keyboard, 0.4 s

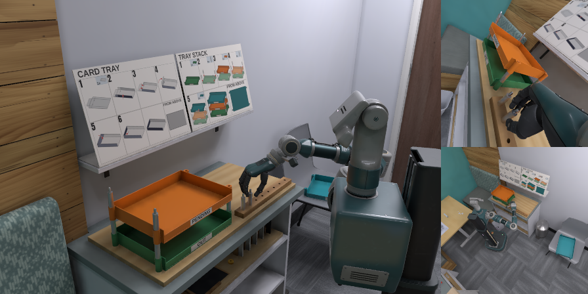R 115 678 1268, -20 98 -4, -96 -20 -21, 20, tips 15 28 124, 21 63 125, 4 63 125, -13 63 122, -28 65 109. Base. Camera 1566, 0 36 93, 100 0 0

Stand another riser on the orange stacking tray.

> f5 x12 thumb 0 6 0 index 0 -5 0 middle 0 -5 0 ring 0 -4 0 little 0 -4 0
